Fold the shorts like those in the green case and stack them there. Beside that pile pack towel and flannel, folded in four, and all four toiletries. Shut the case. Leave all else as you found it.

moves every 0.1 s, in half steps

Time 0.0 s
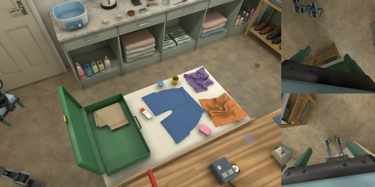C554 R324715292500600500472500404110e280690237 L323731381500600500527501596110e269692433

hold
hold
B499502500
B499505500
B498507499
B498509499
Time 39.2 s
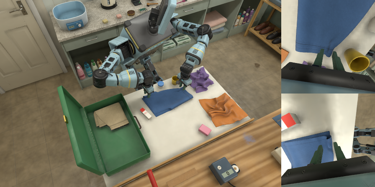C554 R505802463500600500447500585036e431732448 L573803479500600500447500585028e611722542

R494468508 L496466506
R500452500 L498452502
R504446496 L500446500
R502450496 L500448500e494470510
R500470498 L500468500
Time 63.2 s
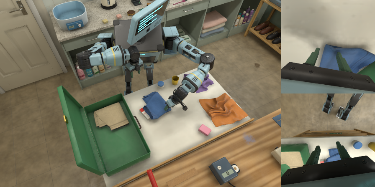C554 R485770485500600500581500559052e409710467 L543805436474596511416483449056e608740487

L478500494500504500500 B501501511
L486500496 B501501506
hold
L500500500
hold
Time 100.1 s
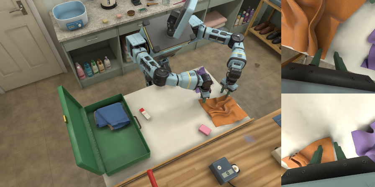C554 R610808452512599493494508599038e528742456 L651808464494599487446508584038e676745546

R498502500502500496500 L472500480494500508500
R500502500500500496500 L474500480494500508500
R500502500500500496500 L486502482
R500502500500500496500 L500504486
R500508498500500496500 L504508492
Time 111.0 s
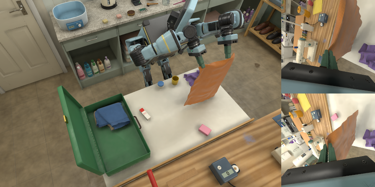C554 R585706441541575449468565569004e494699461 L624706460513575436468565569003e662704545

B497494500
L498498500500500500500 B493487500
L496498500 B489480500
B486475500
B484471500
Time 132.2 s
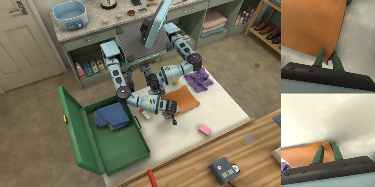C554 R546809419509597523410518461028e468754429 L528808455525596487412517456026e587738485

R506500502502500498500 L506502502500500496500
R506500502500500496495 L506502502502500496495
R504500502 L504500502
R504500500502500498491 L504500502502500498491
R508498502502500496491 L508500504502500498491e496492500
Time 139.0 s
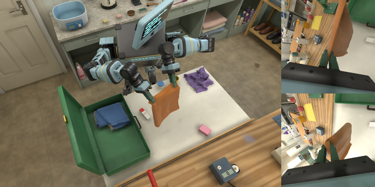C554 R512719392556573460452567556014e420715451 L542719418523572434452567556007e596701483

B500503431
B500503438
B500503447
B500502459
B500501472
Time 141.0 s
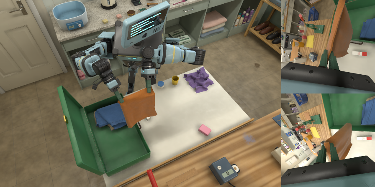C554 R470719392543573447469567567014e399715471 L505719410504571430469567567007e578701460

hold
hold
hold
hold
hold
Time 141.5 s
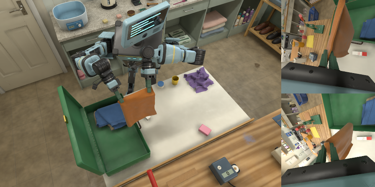C554 R470719392543573447469567567014e399715471 L505719410504571430469567567007e578701460

hold
hold
hold
hold
hold
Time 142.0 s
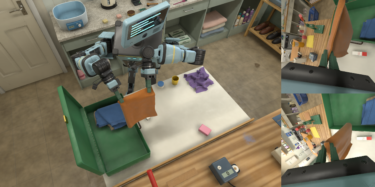C554 R470719392543573447469567567014e399715471 L505719410504571430469567567007e578701460

hold
hold
hold
hold
hold
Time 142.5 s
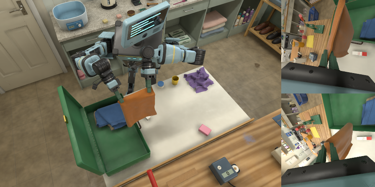C554 R470719392543573447469567567014e399715471 L505719410504571430469567567007e577701460

hold
hold
hold
hold
hold
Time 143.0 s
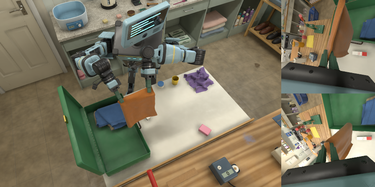C554 R470719392543573447469567567014e399715471 L505719410504571430469567567007e577701460

hold
hold
hold
hold
hold
hold
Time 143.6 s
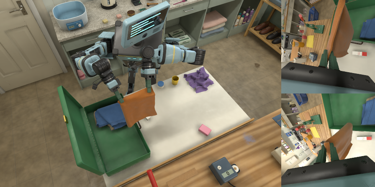C554 R470719392543573447469567567014e399715471 L505719410504571430469567567007e577701460

hold
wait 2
R476492492 L480492492
R456484484 L460482484
R444484480498502500500 L448482480498500498500
R444488478 L448486480
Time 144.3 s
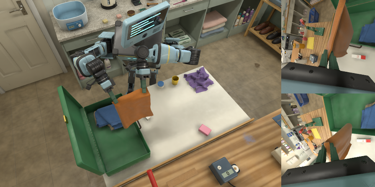C554 R461716389543572446469568567014e398715472 L497716406504571430469568567007e570699459

R446492480 L450492480
R446498480 L450496480
R440506478 L446502478
R436510475498502502500 L440508476498500500500
R434518473 L438518474
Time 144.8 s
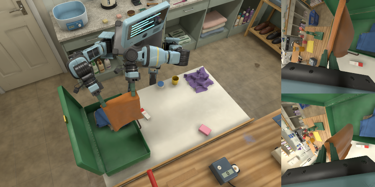C554 R446716384543572445469568566014e394716473 L482716401504571429469568566007e554699457

R436524475 L440524476498500502500
R448528480500502502500 L452528482
R462530486 L466530486
R480534492 L484534492500500500500
R492538496 L496540498
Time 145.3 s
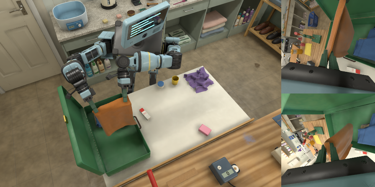C554 R436724380542572445469568566014e390721473 L472724397503570429469568566007e544703456

R498546498 L502544500
R498552500502500502500 L504550500502500500500
R498558500 L502558500
R498556498 L502558498
R498538500502502502500 L502538498
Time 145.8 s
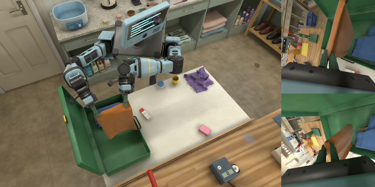C554 R436736380542573446469567567014e385729474 L472736397502571429469568567007e546708452

R498516500 L502514500502498500500
R498502500500500502500
hold
hold
hold
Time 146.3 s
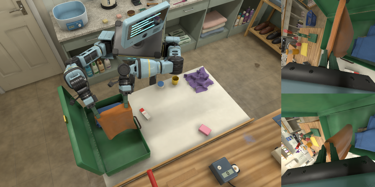C554 R436738380541574446469567567014e385729474 L472738397502571430469567567007e546709452

hold
hold
hold
hold
hold
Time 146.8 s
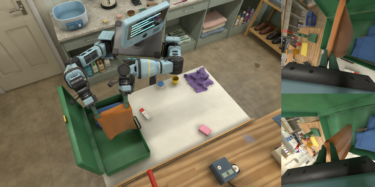C554 R436738380541574446469567567014e385729474 L472738397502571430469567567007e546709452

hold
hold
hold
hold
hold
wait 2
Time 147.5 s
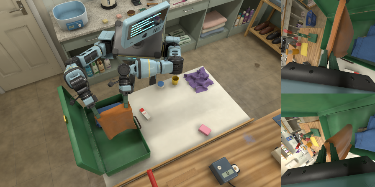C554 R436738380541574446469567567014e385729474 L472738397502571430469567567007e546709452

hold
hold
R496508498 L498510498
R492516496498502502500 L496518496
R490522496 L494522496
R492524496500502502500 L496522496500500500500
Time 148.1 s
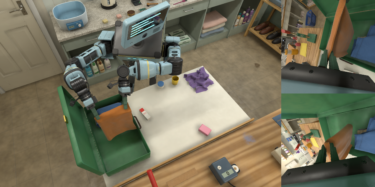C554 R435741379540573445469567567014e384731474 L471741396502571430469567567007e545710451

R498524492 L502524494
R504524488498500502500 L508524488e506506496
R508526478496500500500 L512526480498498498500
R512528472 L516528472496498496500
R514532464496502498500 L518532466494500496500
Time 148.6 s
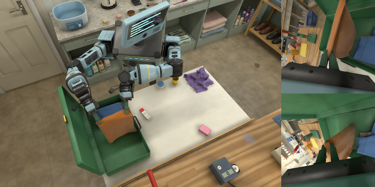C554 R437748374541572444469568566014e386734472 L473748391503570428470569566007e546713450

R516532460494502498500 L522532460494500498500
R516532460494500498500 L522532460496500498500
R516532462494500498500 L522534462496498496500
R516534462494502500500 L520534464494498496500
R514538464494502500500 L520538464
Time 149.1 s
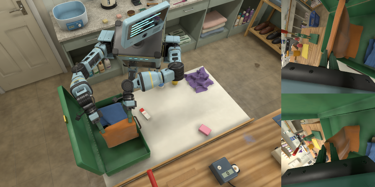C554 R441756364542568440471572563014e393739468 L477756381504566425471573562007e549718447

R516538462494500500500 L522540464496498498500
R516542462496500498500 L520542462494498498500
R516542460496502498500 L522544462
R516544460494502498500 L522546462496500498500
R516546460 L524546460494500496500
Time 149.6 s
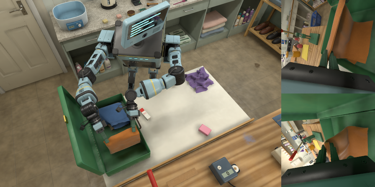C554 R446767354543565438473576560014e404744463 L482767371505563423472575560007e550725445

R516546462496500500500 L522546462
R510530474 L516530476498498498500
R502512490498502500500
hold
L502500500
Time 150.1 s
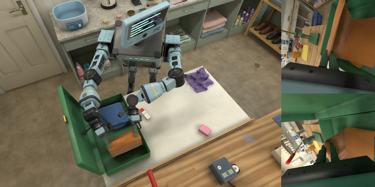C554 R448772350544564437473577558013e414746461 L484772367506562422473576559007e550729444

hold
hold
hold
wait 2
R502494492494502500500 L508496494496500498500
R506486486490504500500 L512488488490502498500
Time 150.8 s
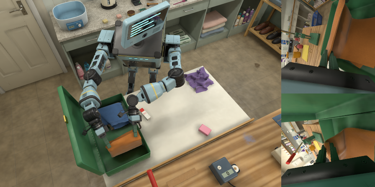C554 R448772349544563435474578557013e414746461 L484772366505561421474577558007e551729444

R506484484488504500500 L514484484488502498500
R508482484488506500500 L512484484488502498500
R506484482488506498500 L512484484488502496500
R506482482488506498500 L514484484488502496500
R508484482488506500500 L514484482490504498500
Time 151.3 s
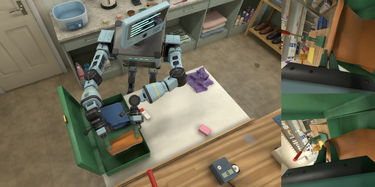C554 R450768345542556428477583551013e415746460 L486768363504553415477583551007e553728444

R508484480488506500500 L514484480490504498500
R508484480488506500500 L514484480488504498500
R508482480488508498500 L514484482488504498500
R508482478488508498500 L514484480488504498500
R506484478490506500500 L514484480488504498500
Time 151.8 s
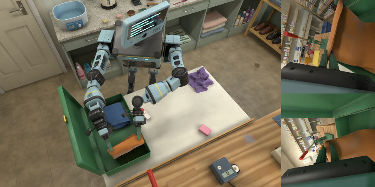C554 R453763340538546420481589542013e420745460 L489763357500543410481588542007e556728444

R504490486494504500500 L512492488
hold
hold
hold
hold
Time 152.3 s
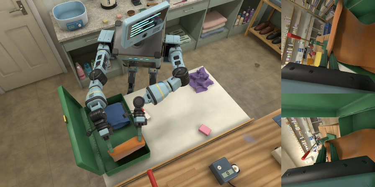C554 R454761338537544418482590540013e424744459 L490761356499541409482590540007e557728445

hold
hold
hold
R498516496500502502500 L506514496506498502500e498500500
R500530494500504502500 L508528494512498506500e498506498
R502536492 L508534494516498508500e500508498
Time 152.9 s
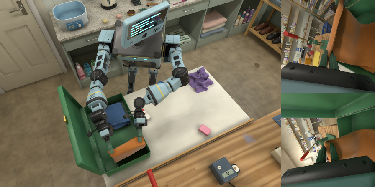C554 R455764338536544418481590540013e425746459 L491764355498545410480588544007e557728444

R502534494 L506536496518498508500e500510498
R500532498498502502500 L504534498518498508500e496516496
R498534498 L502536500518498506500e494514496
R498534500502502500500 L500534500520496506500e490514498
R498530502504502500500 L502532502522496508500
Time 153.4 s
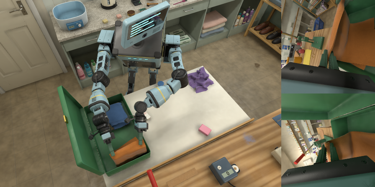C554 R455773337535544417481590540013e427749459 L491773354497559419474578557007e556731444

R496532506506500504500 L500532508522496508500
R496532508508500504500 L498532510522496506500
R494530510510500506500 L498532512524494506500
R494530512510500506500 L498532512524494506500
R492528512510500506500 L496530512524496504500
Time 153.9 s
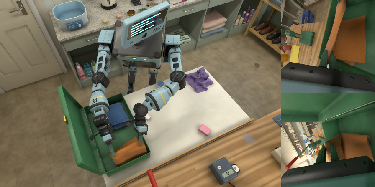C554 R454780339533551421478586546013e425752459 L490780356495572431468564570006e553735443

R492530514512500506500 L496532514522496504500
R494528514512500506500 L494530514522494504500
R494526514510500504500 L496528514522494504500
R492526516510500504500 L494528516520496504500
R492528518510500506500 L492528520520498502500
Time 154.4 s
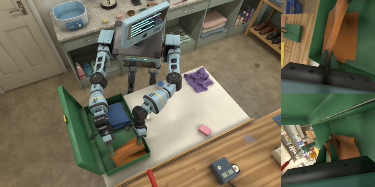C554 R452788343531560426475580555013e422753460 L488788360495585448463547580006e547739443

R490526520510500506500 L492526520518498502500
R490526522512500506500 L492524520518496502500
R490524522512500506500 L490524522518498502500
R490522520510500506500 L492522522516498502500
R494514514508500504500 L496514514510498502500
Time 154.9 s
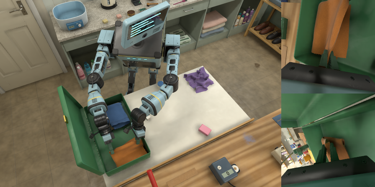C554 R449794349528568432471573562013e416755461 L486794366494592462460533586006e543742443

hold
hold
hold
R498506506 L498504506506500500500
R496510512502500502500 L494510514510500500500
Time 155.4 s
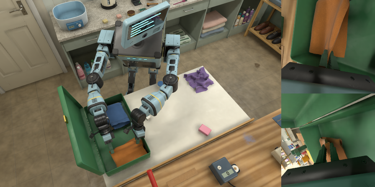C554 R449795350527570434471572563013e415755461 L486795367493593465460530587006e542742443

R492514516504500502500 L494512516512498502500
R492512516506500502500 L494512516512498502500
R494514516506500502500 L494512516512500502500
R494512516504500502500 L494512516510500502500
R496508510
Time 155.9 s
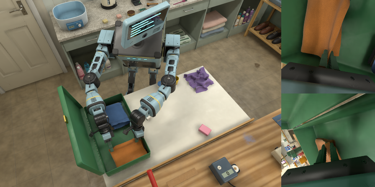C554 R447799354526573436470569566013e409756462 L484799371492596474459520589006e539744444

hold
hold
hold
R500498500500500500510 L500500502502500500508
R498498502500500500517 L500500504502500500517
L498498504
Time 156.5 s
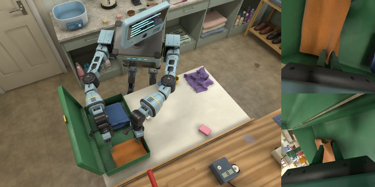C554 R447799355526573437469568566030e408756462 L484799372492597476459519589023e539744444

R500498504500500502508 L498498502500500498509
R500498504 L498498502
L500498502500500500500
L500498502
R500498502 L500498502
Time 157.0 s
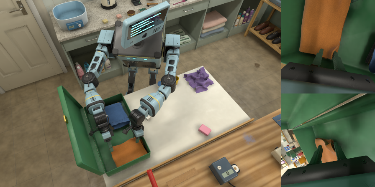C554 R446799355525573437469568566038e407755463 L483798372492597476459519589032e539744444

R498486506 L496486504
R494472510 L494472508
R494462512 L494462512
R496460512 L496460512
R496456512 L494456512
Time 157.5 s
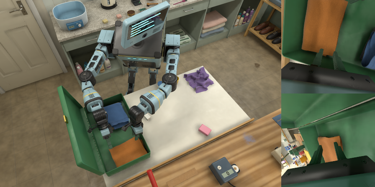C554 R446791358525573437469568566038e402752464 L482791375492597476459519589032e541740444

R494452512 L494454512
R494452512 L494452514
R496454510e486468506 L494454512
R498472506e492476504 L496472506
Re498496502 L498490502
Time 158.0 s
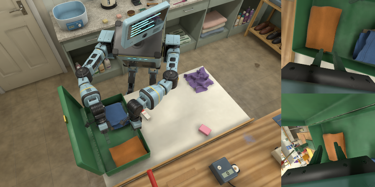C554 R444779360525573436469568566038e398745465 L481780377492597475459519589032e541734444

hold
hold
hold
hold
R504476518510492500500 L502476522500496502500
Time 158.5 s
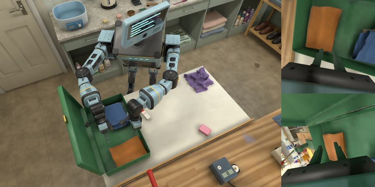C554 R444780361526574438469567567038e398746465 L481779378492597476458519589032e541734444

R508452534520484500500 L504454546500492504500
R510442542522480500500 L506444558498490504500
R514452544522480502500 L504450560500488504503
R512462544522480502500 L502462560502486504500
R514474546522480504500 L502472562502486502500
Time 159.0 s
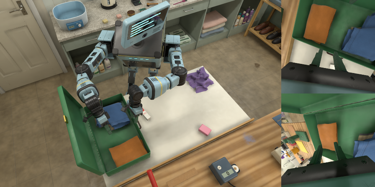C554 R447767372534585459455553572038e401737465 L482767394492596474448518584035e553726445

R514484548520482506500 L503482566502486502500e534476508
R518490548518480506503 L503490570502484502500
R520494552518478506500 L503494574504482502500
R522494554518478508500 L503494576504480502503
R522494556516478508500 L503494580504480502500
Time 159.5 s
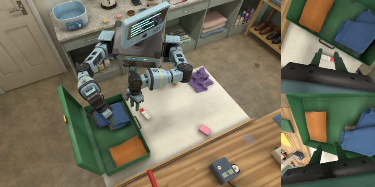C554 R452764385534591479440539570041e403734464 L483764411494596474436516575038e561721447

R524496558516476508500 L503496582504478502500
R524498558514476508500 L501496582504478502500
R528498556514476510500 L501496580504478502500
R526498556512478510500 L501498578504478502500
R528498556510478510500 L501498576502478502504e498478508
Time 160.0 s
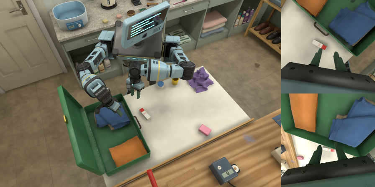C554 R460763402528596499422524558041e404732464 L485763435497597476420512559039e564717448

R524498554510478508500 L499498574502478502500e494478508
R524500552508478508500 L499500570502480502500e492478508
R526502550506480508500 L499502564504480502500e490484506
R526502548504482508500 L500502562504482502500
R524504546504482508500 L500504560502482502500
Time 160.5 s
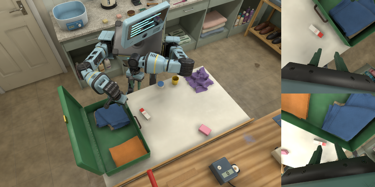C554 R466764416520598509411514543041e405731464 L485764454499597477410509543042e562712450

R524506546504482508500e506490500 L500506558502482502500
R524510546504482506500 L500510556502482502500
R524512546504484506500 L500512554502484504500
R522516544504484506500 L498514552502484504500
R522516542502482506500 L498516552502484502500
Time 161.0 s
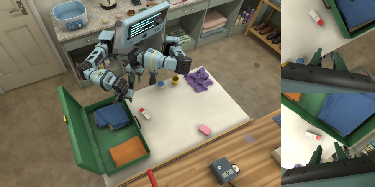C554 R472766427512598514405508530041e406731464 L485766467500598478405506529042e558709451

R522518542502482506500 L498518550502484502500
R524518542502484504500 L498518548502484504500
R524520540502484502500 L500520546500484504500
R520518536500486502500 L500520540500486502500
R512512522500492502500 L498512524502492500500
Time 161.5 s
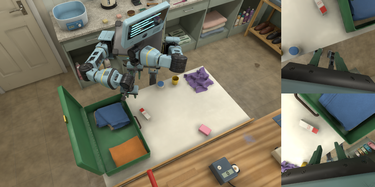C554 R479772438506598516401504514041e408733463 L485772481501598478401504514042e551707453

R504504508 L498504508502496500500
L500500500
hold
R500500500
B499502503
B498507509
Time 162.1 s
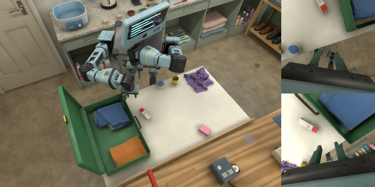C554 R479772439506598517401503513041e409733463 L485772481501598479401504513042e551707453

B497512516
B495517523
B493521528
B492524533
B491528538
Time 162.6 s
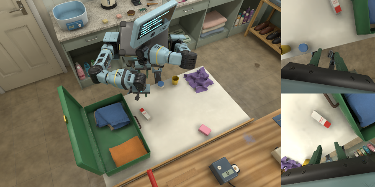C554 R500772440504598517400503504041e427733457 L501772482503598479400504504042e569707460

B490531542
B489533545
B489535548
B488536549
B488536550
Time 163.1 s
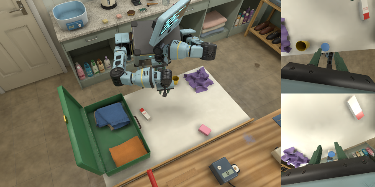C554 R534772446501598518401503489041e464733451 L529772488506598480401504488042e603707479

B488536550
B488536549
B489535547
B490532544
B490529540
